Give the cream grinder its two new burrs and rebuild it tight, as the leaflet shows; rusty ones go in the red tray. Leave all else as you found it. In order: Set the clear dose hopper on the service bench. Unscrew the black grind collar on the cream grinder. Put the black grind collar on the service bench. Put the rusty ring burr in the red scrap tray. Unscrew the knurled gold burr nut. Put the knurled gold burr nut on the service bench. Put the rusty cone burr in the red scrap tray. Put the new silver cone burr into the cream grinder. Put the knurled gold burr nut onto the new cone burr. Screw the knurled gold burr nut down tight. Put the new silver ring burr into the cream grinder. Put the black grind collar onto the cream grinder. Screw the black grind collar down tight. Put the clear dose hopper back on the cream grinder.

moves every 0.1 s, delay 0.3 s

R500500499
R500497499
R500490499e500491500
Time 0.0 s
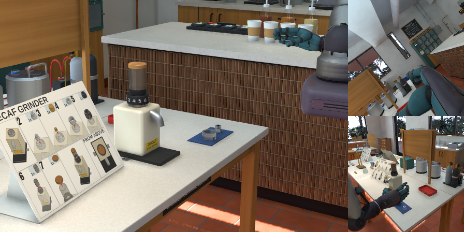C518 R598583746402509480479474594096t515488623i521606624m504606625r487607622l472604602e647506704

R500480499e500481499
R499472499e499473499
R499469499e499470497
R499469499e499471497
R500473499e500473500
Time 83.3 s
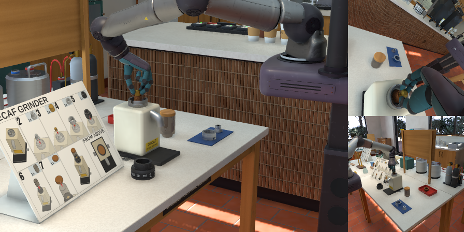C518 R469616681500600499591501541012t514532624i524557625m506559625r490543556l478542551e512535621

R501498500500433500500
R501498501501435500500
R502498500501447501500
R502498500501461501500t501510497i499493497m500496498
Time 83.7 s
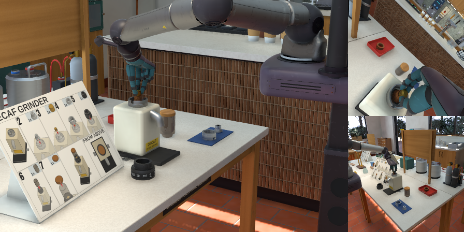C518 R468616681500600499534501594012t514532624i524558626m506559625r490543556l478542551e522538598

R502498500501478501500t500504499i500498499m500499499
R502498501501489501500t500499500i500501500m500501500
Rt500497500i499503500m500503500
Rt500496500i499505500m500505500
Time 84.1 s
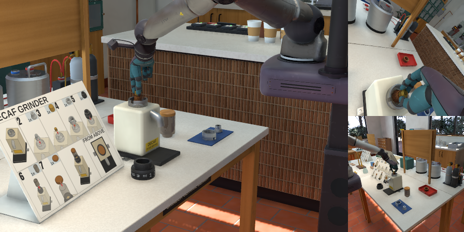C518 R468616681501600500475500597012t515531624i524558625m506559625r490543556l478542551e529524595

Rt500492500i500511500m500509500r500498504l500498504
Rt500495500i500509500m500507500r500499504l500499503
Rt500499500i500505500r500498507l501498505
Rl501500503
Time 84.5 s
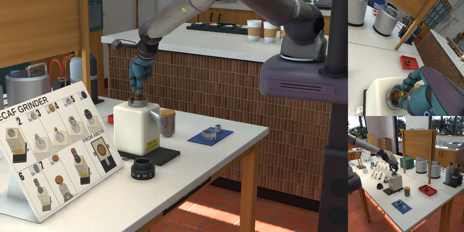C518 R469615681500600501469499595021t515527624i523562626m506564625r490543556l478542551e530520597

R501500500500505500500i500499500r500500503l500500503
R501500500500513500500r500500502l500500502
R501499500499527500500r500500502
R501499500499544500500l501500501
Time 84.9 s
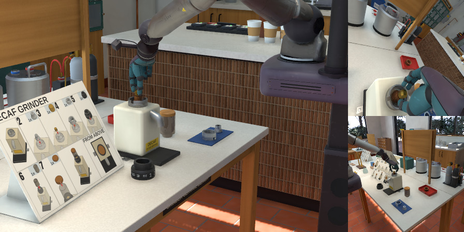C518 R469616681500600501470499595030t515525624i523569626m506569626r490540563l478540556e530521597

R501499501500557500500r500500501l501500501
R501500501501565500500
R502499502501567500500
R503499502500568500500l500499501
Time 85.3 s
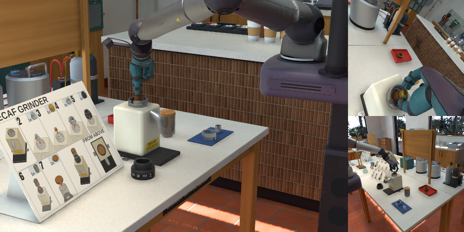C518 R468616680500600499505501600029t515525624i523569626m506569626r490540565l478540558e528531593

R503499502500568500500
R502499501499568500500
R502499501499568500500
R502500501499567500500e479494567
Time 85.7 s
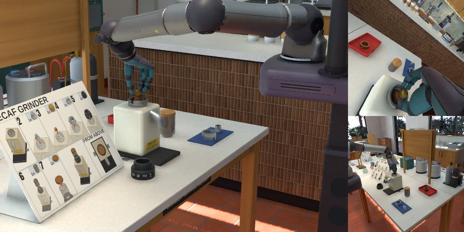C518 R468616681499600501574500567029t515525624i523569626m506569626r490540566l479539559e518544602

R503500502499567500500e486479567
R502498502499567501500e493465566
R501497501499568501500e500462558
R501497500499568502500
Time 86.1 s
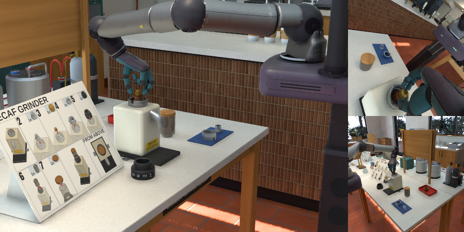C518 R469616681500600502600500494029t515525624i523569626m506569626r490540566l478539560e509546623

R501498499499568501500
R501498500499568501500
R501498500499568502500
R501498501499568502500
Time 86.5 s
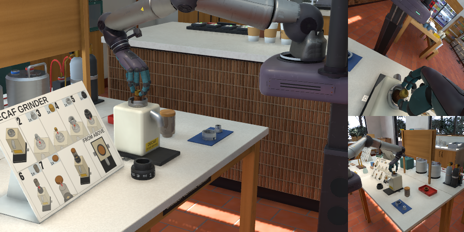C518 R469616681501600501566501425029t515525624i523569626m506569626r490540566l478539560e508535642

R501499501500568502500
R501499501500568501500
R502499501500568501500
R502498501500567501500
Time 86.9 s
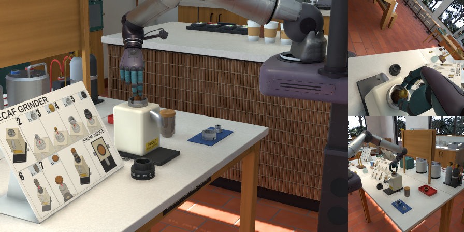C518 R469616681500600500492500400029t515525624i523569626m506569626r490540566l478539560e510526644

R502498501501567501500e519476460
R502499501501567501500
R502499500501567501500
R503499501501568500500e526488450
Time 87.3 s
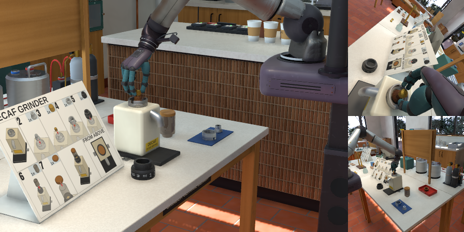C518 R468616681500600500423500437029t515525624i523569626m506569626r490540566l478539560e516516637

R503498501501560500500
R502498501501547501500
R501498501502530501500t500505500i500495500m500495500
R501499501502516500500
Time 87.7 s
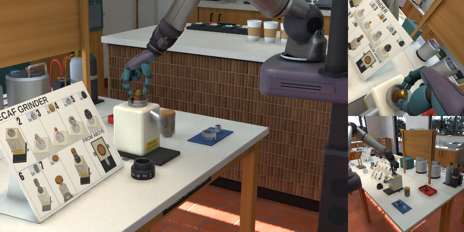C518 R469616681501600499401501511029t515525624i523569626m506569626r490540566l478539560e523509622

Rt500505500i500494500m500494500
R501499500t500504500i500494500m500494500
R501499500500500500500t500504500i500494500m500494500
Rt500499500i500498500m500494500
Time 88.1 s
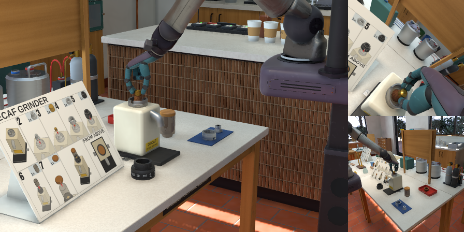C518 R469616681500600500411500545021t515529624i523564626m506565626r490540566l478539560e528507614

Rt500501499i500497499m500499499
Rt501507498i500495498m500498498l500500499
R502500500t502513497i499493498m500496498r500500497l501500497
Rt502512497i499494498m500495498
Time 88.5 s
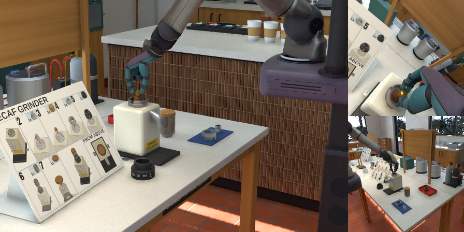C518 R468615681500600500411500545015t514530625i524561626m506559626r490540566l478539560e529506614

R501499500500498500500r500500497l501501497
R501499501500491500500t501510497r500500497l501501497
R501499501500482500500e492507504
R501499500500465500500t501511497r500500497l500500498
R501499500499449500500i498493498r500501497l500500498e479512529
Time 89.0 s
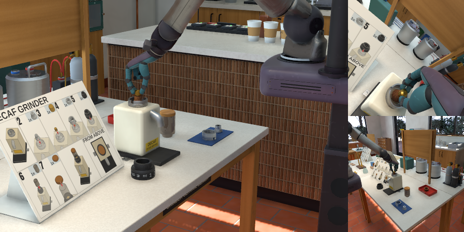C518 R469616681500600500411500545013t515532624i524560626m506560625r490540563l479539556e529506614

R501500500499438500500t501510497i499494498l500500498
R502499501499434500500r500501498l500501498
R502499500499433500500e476518548
R502499500498433500500t501513496i498493498m500495498r500501498l500501499
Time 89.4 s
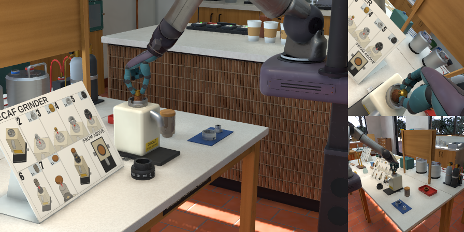C518 R468616681501600501401501512012t515532624i524559626m506559625r490540559l479540553e524509618

R502500500498432500500t501515496l500501499
R503499501498432500500r500501499
R503499501499433500500r500502499e484532527
R502500501499433499500i499492497
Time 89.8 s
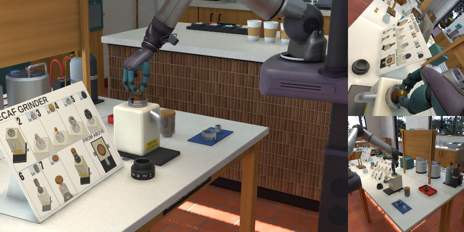C518 R468615681500600501422501438012t515532624i524559625m506559625r490541557l478541551e517514634

R502500501500433499500
R502500501500433499500
R502499501500434499500
R502499501499434499500t501513496m499493497
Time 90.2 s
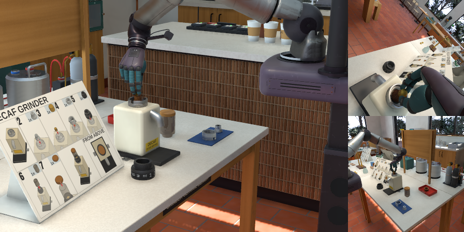C518 R468615681499600501491501400012t515532624i524559626m507559625r490543556l478542551e511524643

R502499501500433499500
R502500501500433499500t501511497i498493498m500494498
R501499501500433499500t502510497i498494498m500495498
R501499501500433499500t502509497m500496498
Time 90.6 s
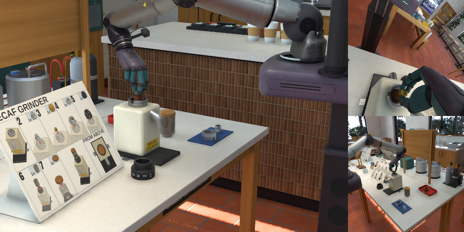C518 R468615681500600501564501424012t515532624i524559625m506559625r490543556l478542551e508533643

R501499501500433499500i499494498
R501499501500433499500e519505433
R501499501500433499500e524516425
R501499501501432499500e531521422
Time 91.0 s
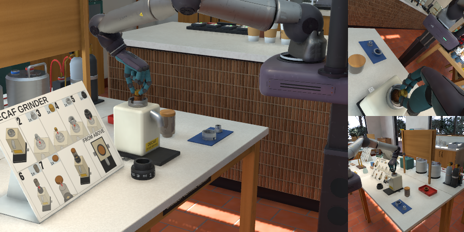C518 R468616681499600500600501492012t515532624i523559626m506559625r490543556l478542551e509536631

R501498501501432500500e534508434
R501498501501432500500t501511497e536493447
R501498501501433500500t501513496i499494498m500495498e533480462
R501498501501435500500t501514496i499493498
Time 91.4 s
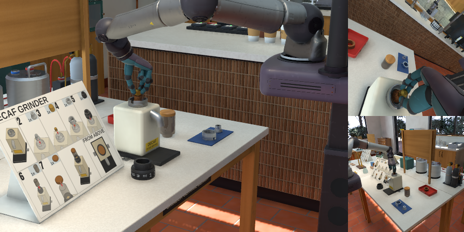C518 R469616681500600499575501566012t515532624i524559625m506559625r490543556l478542551e516538608

R501498501502447500500e519460495
R501498501502461500500t501511497i499495498m500496498
R501498500502477500500t500504499i499498499m500499499
Rt500499500i500501500m500501500
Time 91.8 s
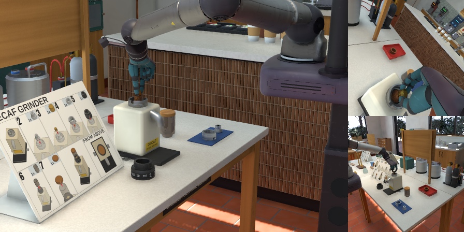C518 R469616681500600499506501600012t515532624i524559625m506559625r490543556l478542551e527532594

R501499500500496501500t500497500i500503500m500504500
Rt500495500i500505500m500505500
Rt500493500i500509500m500510500r500498504l500499504
Rt500496500i500507500m500507500l500499503
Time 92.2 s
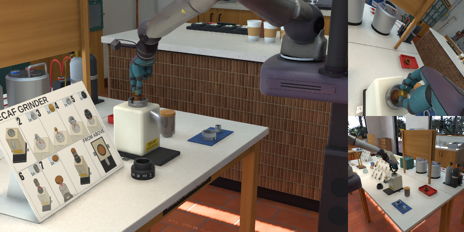C518 R469615681501600500471500596014t515531624i524560626m506559625r490543556l478542551e530522596

Rt500499500r500498506l501498505
R501499501l500500503
R501499501500504500500r500500504l500500503
R501499501500512500500r500500502l500500502
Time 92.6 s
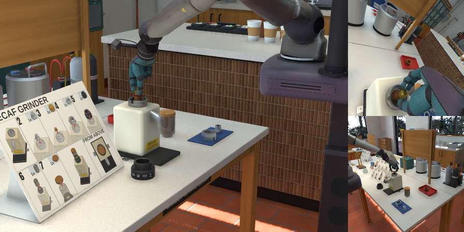C518 R469615681500600500470500595029t515524624i524568625m506568625r490542559l478541553e530521596

R501499500500527500500r500500502
R501499500500544500500m500500501r500500502l501500501
R501500501500558500500l501500501
R501500501500565500500r500499501
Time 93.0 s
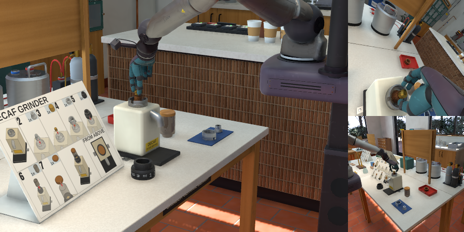C518 R469615681500600500474500597030t515525624i524569625m506569625r490541564l478540557e530523595

R502500502500567500500l500499501
R503499502500568500500
R503499501500568500500
R502499501500568500500
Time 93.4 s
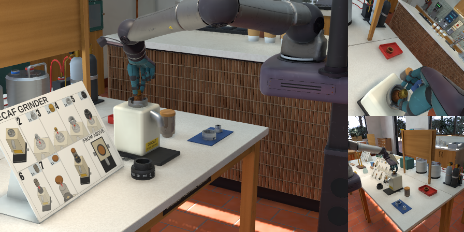C518 R468616680500600500533500595030t515525624i524569625m506569626r490541566l479540559e524540595

R502499501499568500500
R502499502499568500500e479495567
R502499502498567500500e487477568
R502498501498567501500e492465567
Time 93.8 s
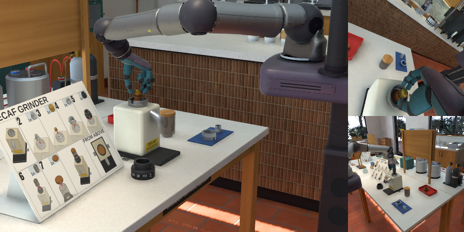C518 R468616680499600501591500542030t515525624i524569625m506569626r490540566l479539559e513547612

R501497501498568501500e499463558
R501497500499568501500
R501498500499568501500
R501499500499568501500
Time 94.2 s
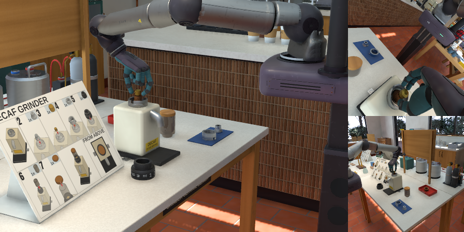C518 R469616681500600501594500465030t515525624i524569625m506569626r490540566l479539559e507541634

R501499500499568502500
R501498501500568501500
R501498501500568501500
R501498501500568501500
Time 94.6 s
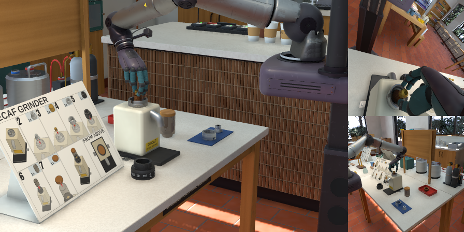C518 R469616681501600501541500409030t515525624i524569625m506569626r490540566l479539559e508532644

R502499501500567501500
R502499501500567501500
R502499500501567501500
R502499500501567501500e522479454
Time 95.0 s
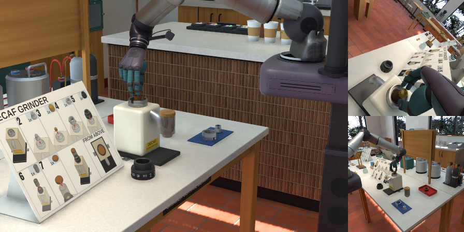C518 R468615681501600500462500407030t515525624i524569625m506569626r490540566l479539559e512521641

R502499501501567501500
R502499501501567501500
R502498501501560501500e524491456
R502498501501547500500
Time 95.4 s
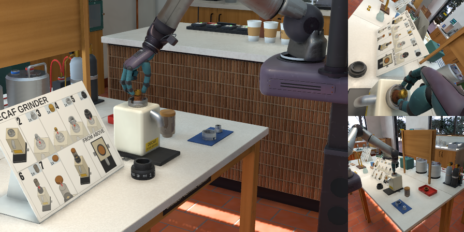C518 R468616681501600500407500462030t515525624i524569625m506569626r490540566l479539559e519512629

R501498501502530500500t500505500i500495500m500494500
R501499501502516500500
Ri500495500m500494499
Rt500504500i500495500m500494499
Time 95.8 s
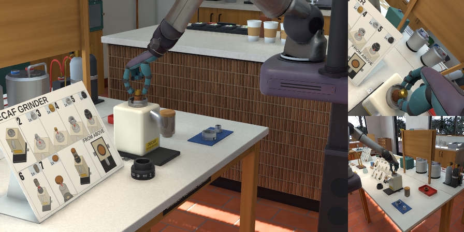C518 R469616681500600499405500532030t515525624i524569625m506569626r490540566l479539559e526508615

R501499500500500500500i500495500m500495500
Rt500504500i500494500m500496500
Rt500500499i500498500m501500500
Rt500506499i499497499m500498499
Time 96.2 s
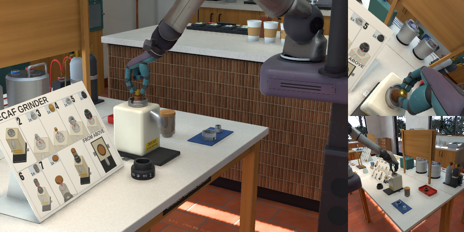C518 R469615681500600500411500546017t515530624i524563626m506562625r490540566l479539559e528507613

R501499500500499500500t501511497i498495498m500495498r500500497l501501498
R501499500500492500500t502515496i498493497m499494497
R501499500500482500500r500500497l501500497
R501499500500464500500t502515496i499492498m500493497r500500497l500500498e486508517
R501499500499448500500i499492498l500500498
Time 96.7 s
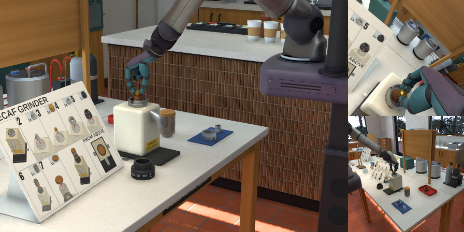C518 R469615681500600500411500545013t515532624i524560626m506559625r490540565l479539559e528507613

R501499500499438500500r500500497l500500498e475514542
R502499500499434500500
R502499500499433500500r500500497l500501498
R502499500498432500500e478523545
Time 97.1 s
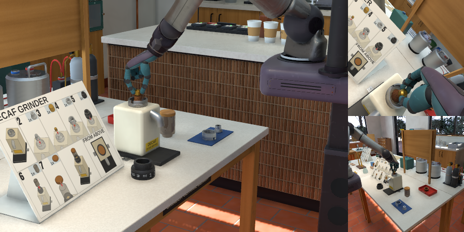C518 R468615681501600501401501512012t515532624i524560626m506559625r491540561l479540556e524509618

R503500500498432500500r499501498l500501498
R503500500498433500500
R503500500499433499500
R503499501499434499500t501515495r500502499l500501499
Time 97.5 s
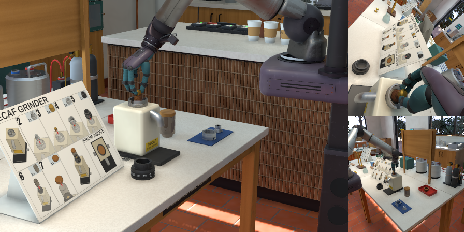C518 R468615681500600501422501438012t515532625i524559626m507558625r491540558l479540553e517515633

R503499501499433499500
R503500501499433499500
R502500501500433499500
R502500501500434499500
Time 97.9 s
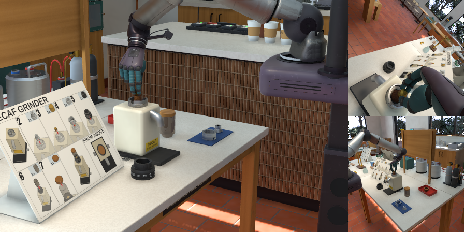C518 R468615681500600501491501400012t515532624i524559626m507558625r490541557l478541552e511524643

R502499501500434499500
R502499502500433499500
R502499502500433500500
R501499502500433500500
